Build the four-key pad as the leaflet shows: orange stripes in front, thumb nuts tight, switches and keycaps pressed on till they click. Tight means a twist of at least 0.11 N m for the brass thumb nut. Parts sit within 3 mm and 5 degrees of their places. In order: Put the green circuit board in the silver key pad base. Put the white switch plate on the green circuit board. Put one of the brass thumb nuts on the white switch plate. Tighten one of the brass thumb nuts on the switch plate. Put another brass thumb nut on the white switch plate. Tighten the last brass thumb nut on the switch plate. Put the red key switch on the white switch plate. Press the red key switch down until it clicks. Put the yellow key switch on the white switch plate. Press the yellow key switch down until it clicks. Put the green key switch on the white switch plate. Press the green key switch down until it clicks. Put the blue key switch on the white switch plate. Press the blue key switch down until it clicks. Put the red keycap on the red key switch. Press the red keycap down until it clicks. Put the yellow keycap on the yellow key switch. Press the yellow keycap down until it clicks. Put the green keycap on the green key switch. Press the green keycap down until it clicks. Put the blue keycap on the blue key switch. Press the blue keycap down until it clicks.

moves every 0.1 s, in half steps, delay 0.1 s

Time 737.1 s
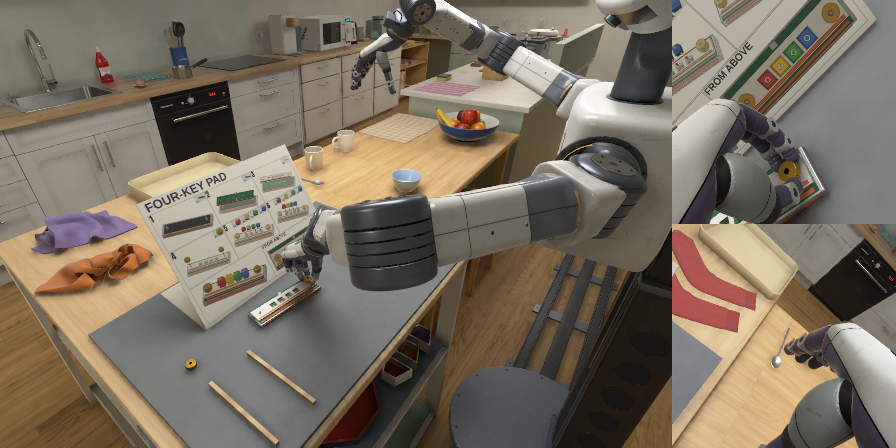C532 R524557516500600500417500556096t515488623i521606624m504606625r487607622l472604602e614540535 L479645426500600499559499419012t516465623i523438625m506438625r490457556l478458551e512557336

L500500500502490500500t500503500i500497500m500497500
L502500500500460500500
L502500500500442500500
L500500500500430500500
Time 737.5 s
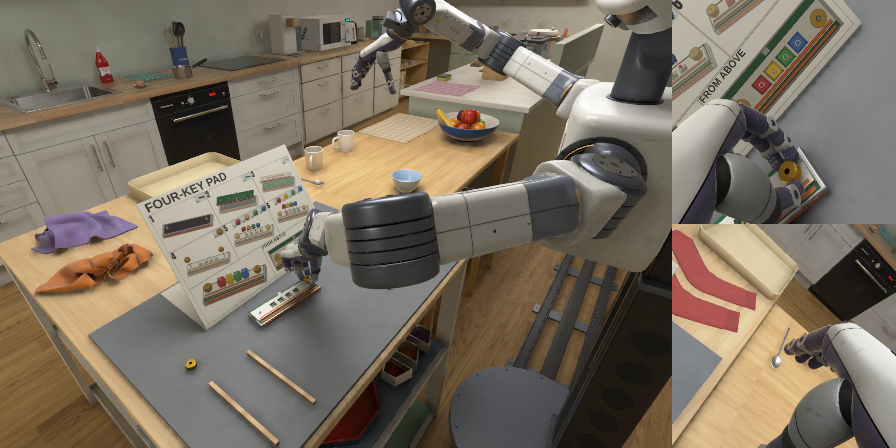C532 R524556516500600500417500556096t515488623i521606624m504606625r487607622l472604602e614540535 L479645426500600500560500420017t516467623i524435625m506435625r490457556l478458551e512557335

L500500502500412500500
L500500504500394500500m500501500e474516563
L500500504500386500500
L500500504498384500500e470510599
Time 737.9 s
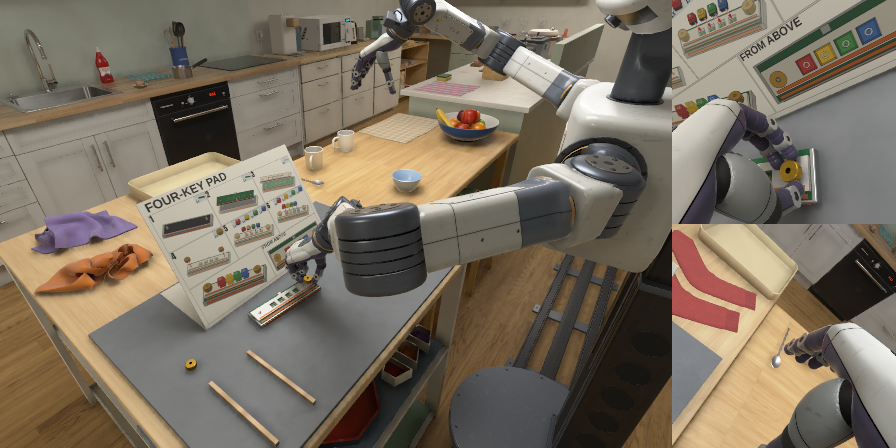C532 R524556516500600500417500556096t515488623i521606624m504606625r487607622l472604602e614540535 L479645426501600500595500469018t516468623i524434625m506435625r490457556l478458551e509562342

L500500502498382500500i500501500e474510606
L500500502498382500500
L500502502498384500500e489522593
L500502504498384498500
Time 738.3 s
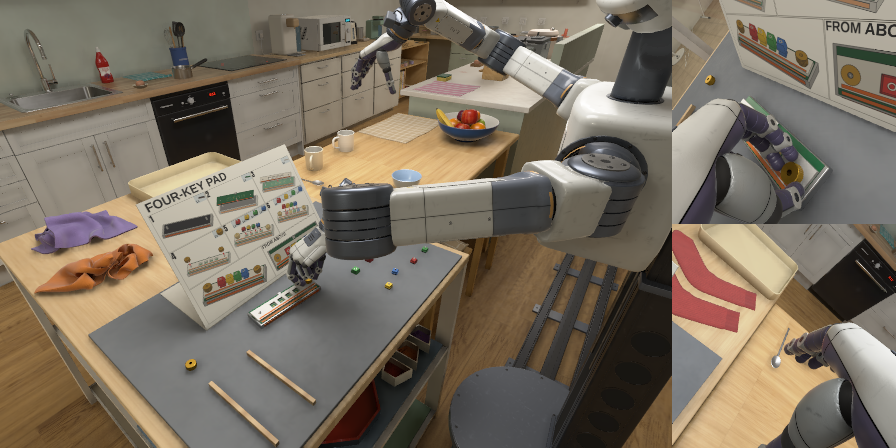C532 R524556516500600500417500556096t515488623i521606624m504606625r487607622l472604602e614540535 L479645426500600501587500548018t515469623i524435625m506436625r490457556l478458551e505565361

L498500504498382498500
L500500502498392498500t500504501i500503500m500503500r500502510l501503509e503528563
L500500500498436498500t501492498i499504499m500504499r500502509l501503508
L500500500500492500500t502476492i498511497m500511496r500501505l501501504
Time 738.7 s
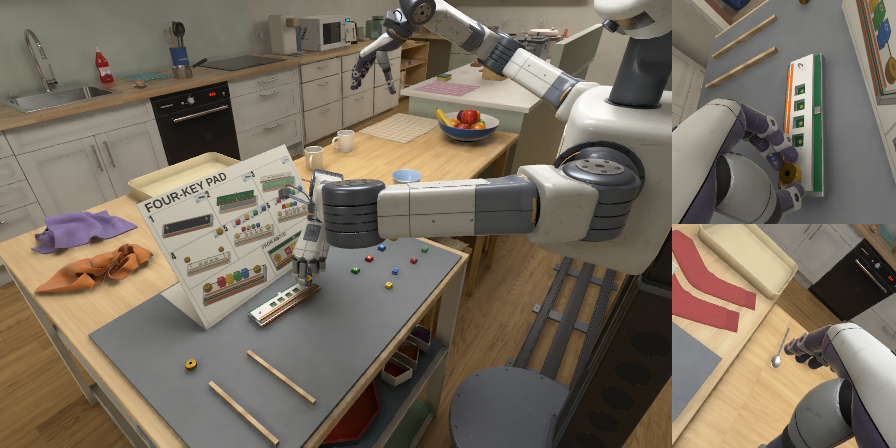C532 R524556516500600500417500556096t515488623i521606624m504606625r487607622l472604602e614541535 L479645427500600500526500597018t515469623i524436625m506436625r490458558l478459552e505571376

L502500498500548500500t505462482i497518493m499517491r500499497l500499498
L502500498500588500500t505462480i498520492m499518491r500500497l501500497
L502500496500608500500t504463480i498521491m499518490r500500497l501499498e497466437
L500498496500616500500t502466482i497519492m501516492r500500497l501499498
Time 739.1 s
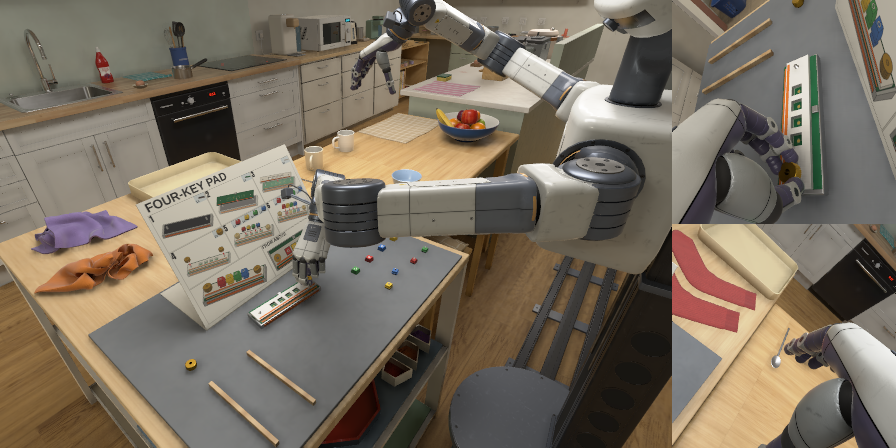C532 R524557516500600500417500556096t515488623i521606624m504606625r487607622l472604602e614541535 L479645427500600500546500589010t518464623i523439624m504440623r490459561l479460556e504570373

L501498494500616500500t500471486i496515494m502513494l500500498
L499498494500618500500t497479491i496509497m504510496r500499497l500500498e514476401
L498500496500618500500t495484494i497507498m502508497l500500498
L496500496500620500500t494490496i497504498m502505498r499499498e526480400
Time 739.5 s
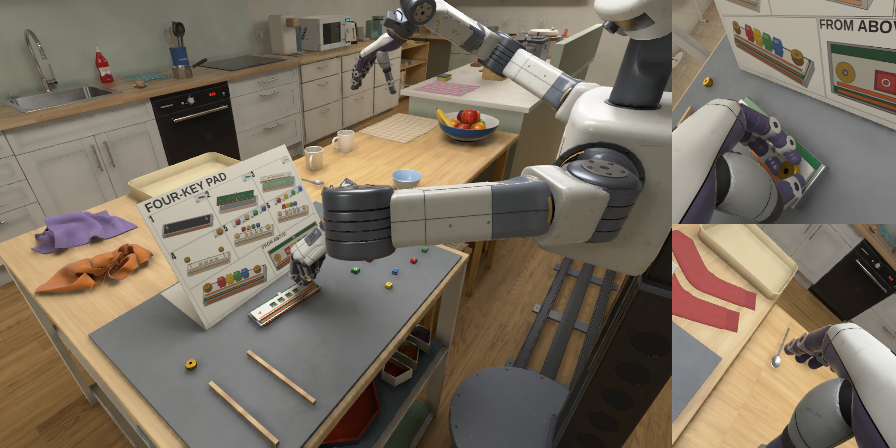C532 R524556516500600500417500556096t515488623i521606624m504606625r487607622l472604602e614541535 L480645426500600500596500528007t520463623i525441624m504440624r490459558l479460553e505564356

Re500502500 L498500496500618500500t494493498i498503499m502503499r499499498l500499498
L498500496502614500500t496496498i499502499m501502499e532484419
L498500498502594500500t497497499i499501500m501501500r500499499e522478450
L498500498502576500500t499495498i499502499m500504498l500499500
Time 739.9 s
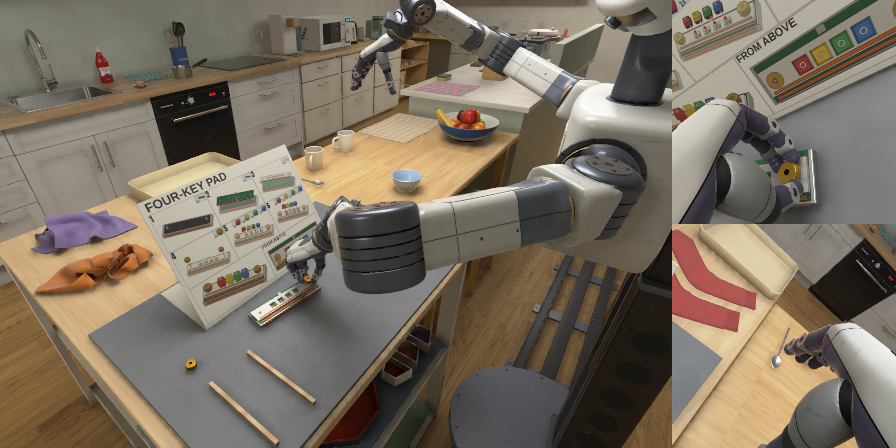C532 R524557516500600500417500557096t515488623i521606624m504606625r487607622l472604602e614541535 L479645426500600499586499449012t515466623i524439625m506438625r490458556l478459551e511561338

L498500498502564500500t499489496i498505498m500507497e504468496
L498500498502552500500t501482494i498509497m500510496
L498498500502530500500t501478492i498512496m500512495
Lt502474489i498514495m499514494
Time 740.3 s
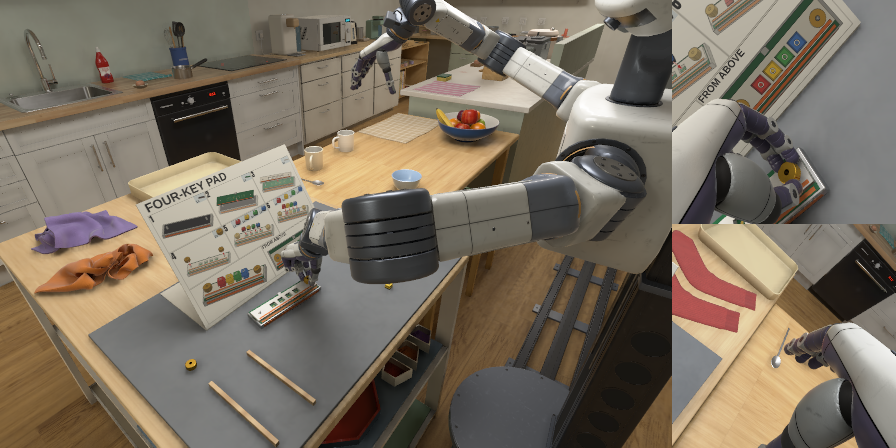C532 R524556516500600500417500556096t515488623i521606624m504606625r487607622l472604602e614540535 L479645426500600499553500415012t515466623i523438624m506438625r490457556l478458551e512555336

Lt502475490i498513496m499513494
Lt502478491i498511496m500512495
Lt501482493i498508497m500510496
L498500500500498500500t500492498i499503499m500504499
L498500500500492500500t500501500i500499500m499500500
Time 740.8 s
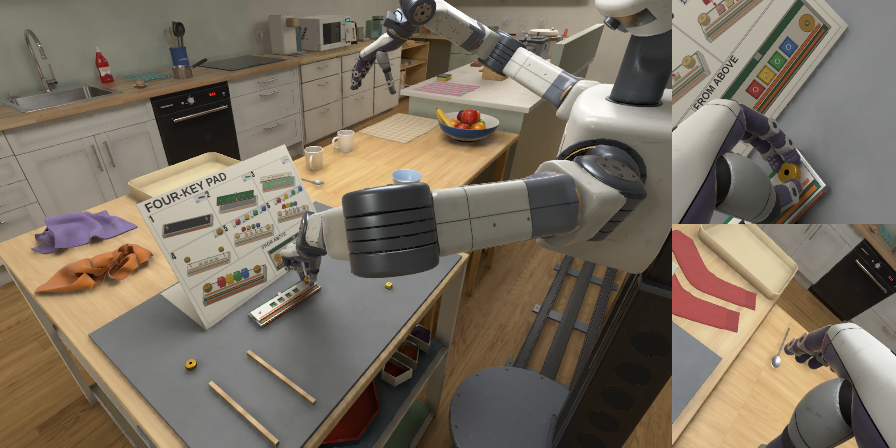C532 R524556516500600500417500556096t515488623i521606624m504606625r487607622l472604602e614540535 L479645426500600500549500413011t515465623i524440624m506438625r490457556l478458551e512555337

L500502500500474500500t500503500i500498500m500497500
L500502500498452500500i500498500
L500502500500438500500
L500500500500424500500
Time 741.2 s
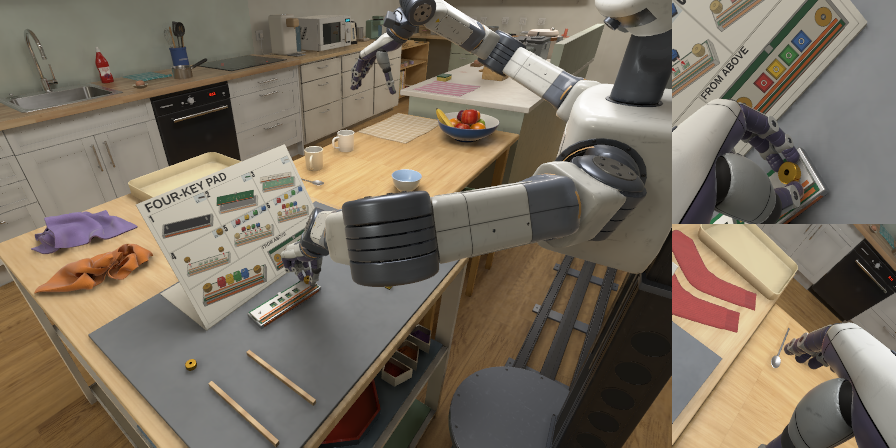C532 R524556516500600500417500556096t515488623i521606624m504606625r487607622l472604602e614540535 L479645426500600499564499423016t515468624i524437625m505436625r490457556l478458551e512557336

L500500502500404500500
L502500504500388500500e471512575
L502500504500384502500
L500500504498382502500
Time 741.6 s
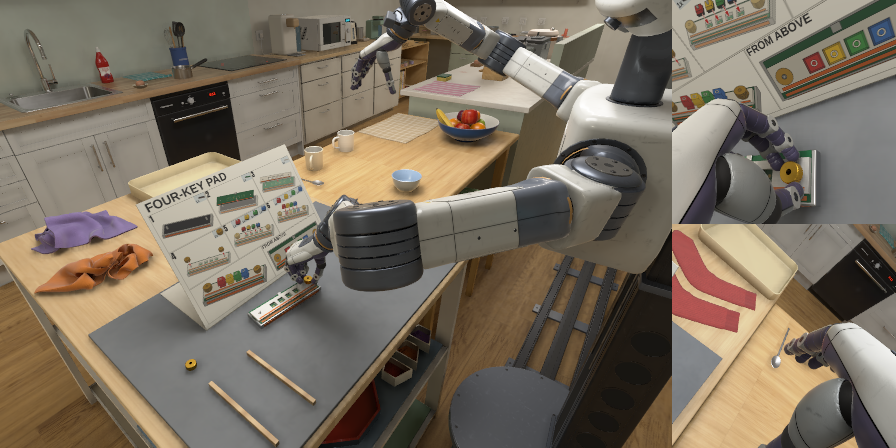C532 R524556516500600500417500556096t515488623i521606624m504606625r487607622l472604602e614540535 L479645426501600500597499476018t515468623i524436625m506435625r490457556l478458551e509562343

L500502504498384500500i500501500e482518605
L500500504498382498500
L500500502498384498500t500498500e491520592
L502500502498384498500
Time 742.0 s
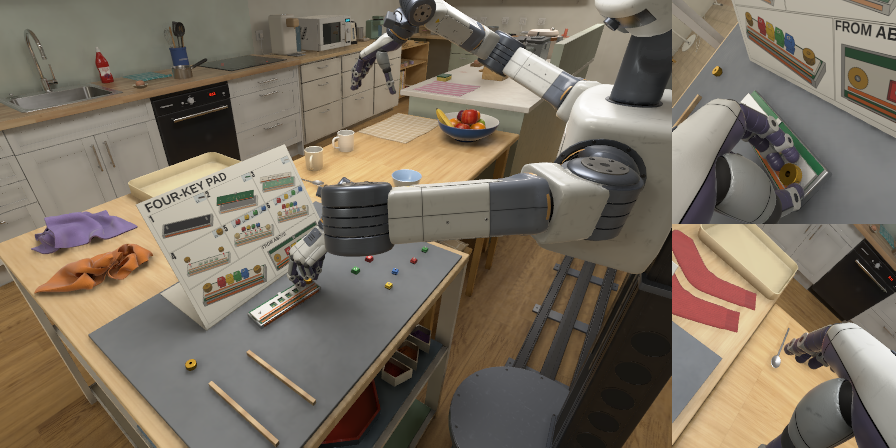C532 R524557516500600500417500556096t515488623i521606624m504606625r487607622l472604602e614541535 L479645426500600501583500556018t514469624i524437625m506435625r490457556l478458551e505566363

L500500502498384500500t501498499
L500500502498410498500t501497500i499500500m501501500r500503510l501503508
L500502500500456498500t502484495i498507498m500507497r500502508l501503507
L500500500500514500500t504470487i497515495m500515494r500501504l501501504e501490494
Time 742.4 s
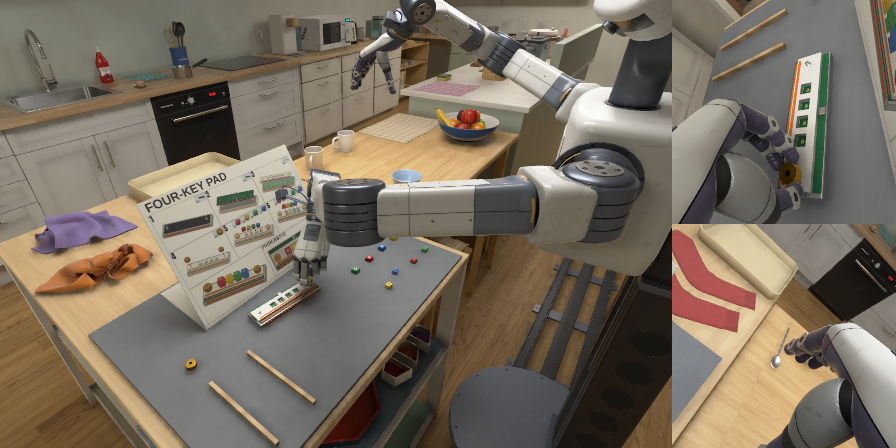C532 R524556516500600500417500557096t515488623i521606624m504606625r487607622l472604602e614541535 L479645426500600500522500598017t514468623i524437625m506436625r490458557l478459552e505572377

L502500498500566500500t506461479i497521492m499519491r500499497l500499498
L502500498500598500500t506463480i497518492m499517492r500500497l501499498e498470451
L500500498500612500500t505465482i497518493r500500497l500499498
L500500498500618500500t504470486i497516494m501512495r500499497l500499498e502468418
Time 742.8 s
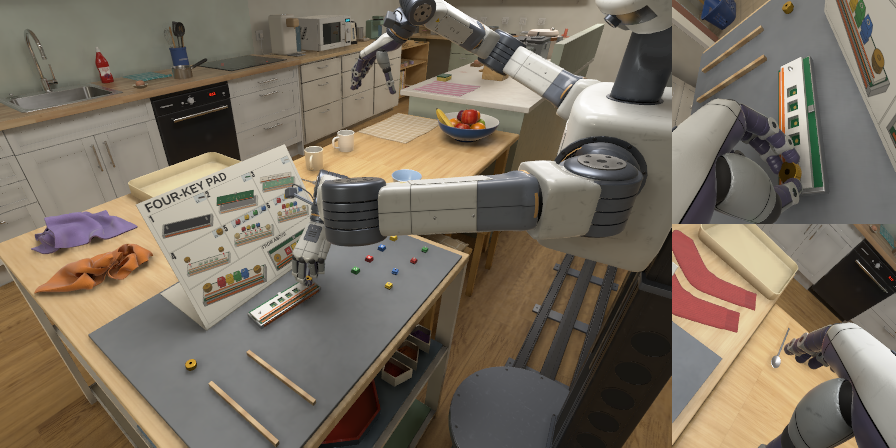C532 R524556516500600500417500556096t515488623i521606624m504606625r487607622l472604602e614540535 L479645427500600500553500585010t515465623i524439625m505440624r490459561l479460555e504569372

L500500496500618500500t503475489i499514495m502509496
L498500496500618500500t502479492i499511496m502506497r500499497l500499498e516474399
L498500498500618498500t501484494i499508497m500505498l500499498
L498500500500618498500t500488496i498506498m500503499r500499498
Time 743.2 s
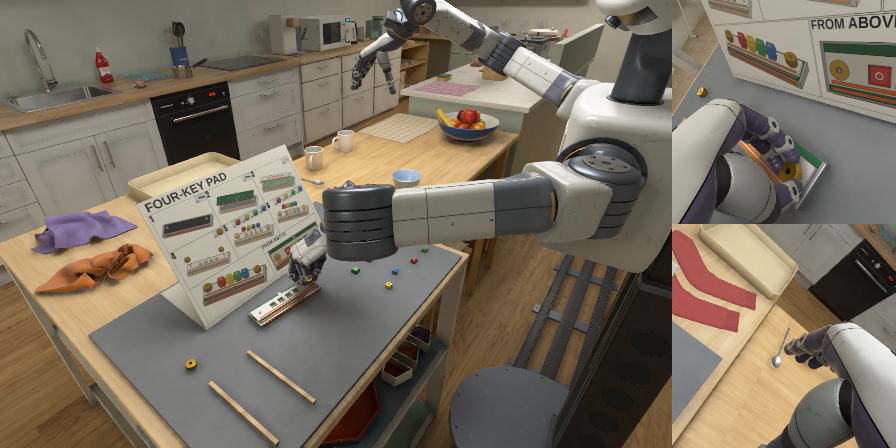C532 R524556516500600500417500556096t515488623i521606624m504606625r487607622l472604602e614540535 L479645426500600499598500520011t515465623i524439625m506439624r490458558l478459553e506563355

L498500498502618500500t500491497i499504499m500502499l500500498e530484413
Re496502498 L500500498502608500500i499505499l500500499
L500500498502586500500t500487496i499507498m500504498e519474462
L500500500502568498500t500484494i498510496m500507497
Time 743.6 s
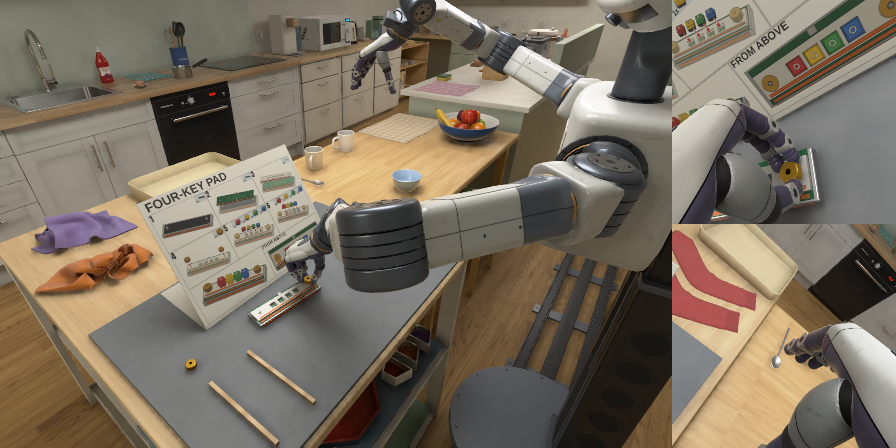C532 R524556516500600500417500556096t515488623i521606624m504606625r487607622l472604602e614540535 L479645425500600499582499442013t515466623i524438625m506438624r490457556l478458551e511560338

L500500500502562498500t501482494i498511497m500508497
L498500500502542500500t501492498i499505499m500504499
L498500500502514500500t501501500i500499500m500499500
L500500500500482500500t501503500i500497500m500497500
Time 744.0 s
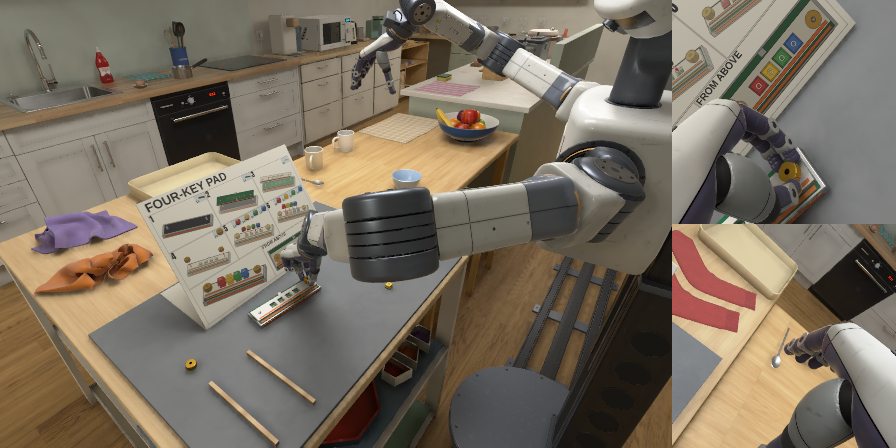C532 R524556516500600500417500557096t515488623i521606624m504606625r487607622l472604602e614541535 L479645425500600500551500414012t514465623i524438625m506438624r490457556l478458551e512555336

L502502500498456500500
L500500502500438500500
L500500502500424500500
L500500502500406502500e481520542
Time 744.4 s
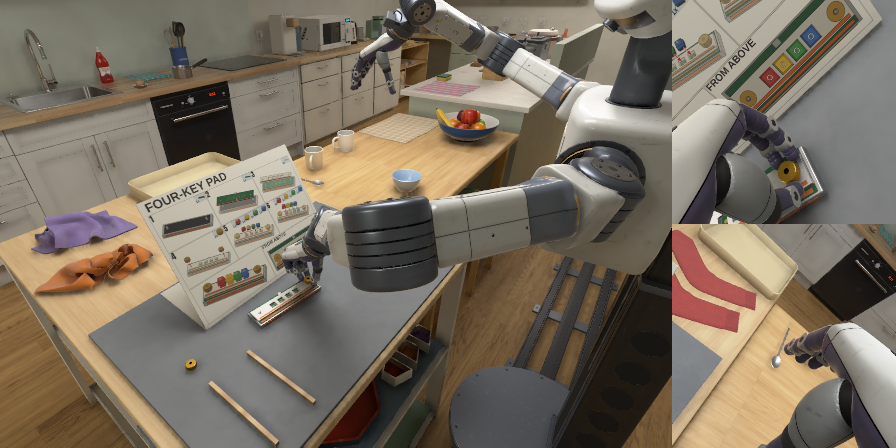C532 R524556516500600500417500556096t515488623i521606624m504606625r487607622l472604602e614541535 L479645425501600499571499429018t515468623i524435625m506435624r490457556l478458551e512559336

L500500504500390502500t500501500m500501500r500501502l500501501
L499498506500384502500e469510595
L500498504500382500500t500501500
L500500502498382500500r500500501l501500501e478512606
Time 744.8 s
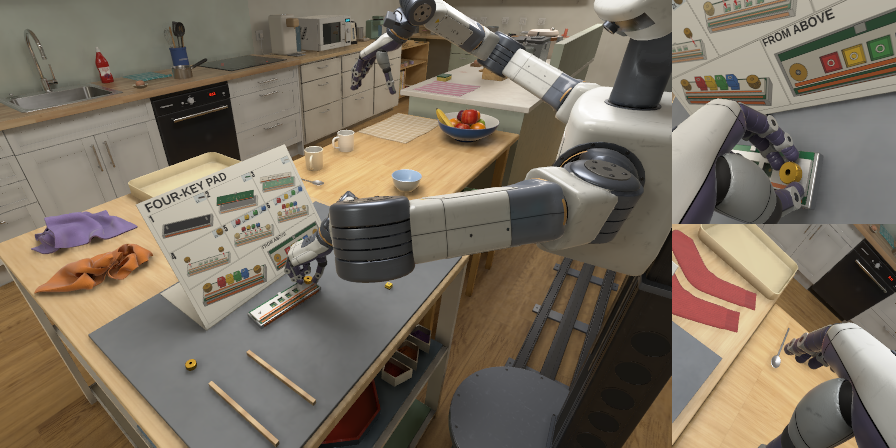C532 R524556516500600500417500556096t515488623i521606624m504606625r487607622l472604602e614541535 L479645426500600501600500494018t515469623i524435625m506435624r490458557l478459552e507563348

L500502502498382498500
L500500504498382500500r500500501l501500501e491520592
L500502502498384498500l500500501
L500500502498384498500
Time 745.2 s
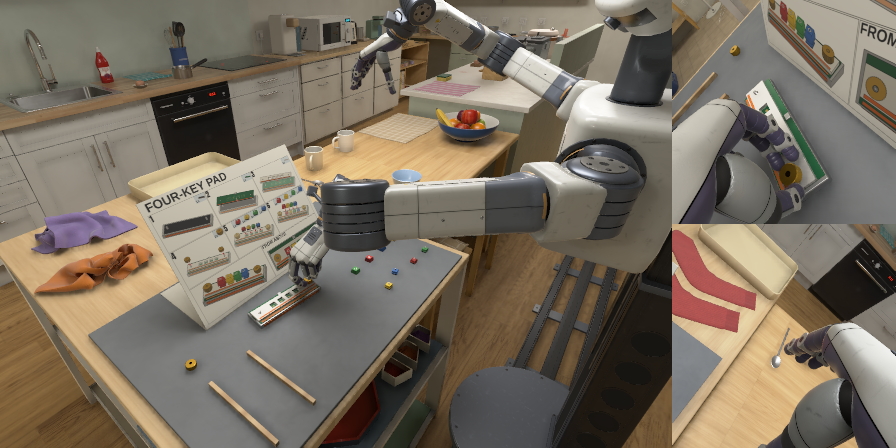C532 R524556516500600500417500556096t515488623i521606624m504606625r487607622l472604602e614541535 L479645426500600501571500570019t515470623i524435625m506436624r490458558l478459552e504566367

L500500502498406498500i499501500m500499501r500502507l501502507e504524551
Lt502487496i498507498m500505498r500501506l501502505
L502500500500510500500t503472489i498515495m500513495r500500502l501501502
L502502498500562500500t500505502i500502501m500502501r500500502l500500502
